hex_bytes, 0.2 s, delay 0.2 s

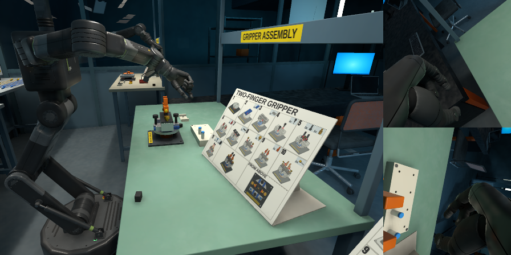R -15 222 989, 54 71 -45, 52 14 84, 16, tips 15 25 124, 15 69 125, 6 42 72, -10 40 66, -21 39 59. L -240 103 1622, 0 100 1, -98 0 -20, 17, tips 15 -24 124, 16 -69 126, 7 -43 74, -10 -40 66, -21 -39 60. Base. Camera 429, 0 35 94, 100 0 0

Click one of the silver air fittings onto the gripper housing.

82981895B6FB8FD715D4C800800800800800800801812811800800800800800800800800800800800800D39800800800800800800800800800800800800800800800800800800
